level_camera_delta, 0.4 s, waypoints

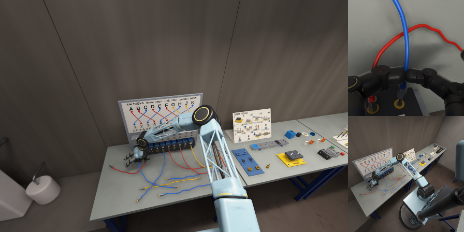R -278 936 681, -27 96 3, -93 -26 -25, 0, tips 0 -11 157, 30 94 176, 0 7 158, -30 108 170. Base. Head -9 36. Camera 1009, 0 58 81, 100 0 0

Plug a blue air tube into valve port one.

R496504514500500500500t500516490i500500500m500477484r500501499 B500500500 E499500
